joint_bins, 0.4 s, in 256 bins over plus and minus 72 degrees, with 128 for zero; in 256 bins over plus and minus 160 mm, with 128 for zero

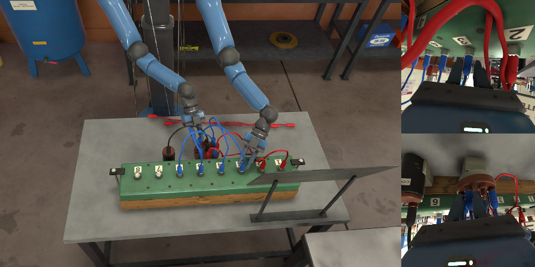R joints -45 29 64 -17 -57 26, 585 217 941, 59 25 -77, -40 91 -2, 24. L joints 29 41 45 48 -66 -71, 739 400 984, 66 -42 -63, 52 86 -3, 28. Torso joints 765. Base. Camera 1397 157 2038, -61 5 -79, 2 100 5

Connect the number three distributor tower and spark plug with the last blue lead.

127 122 143 129 119 126 96 131 123 146 126 117 135 99 129 128 128 128
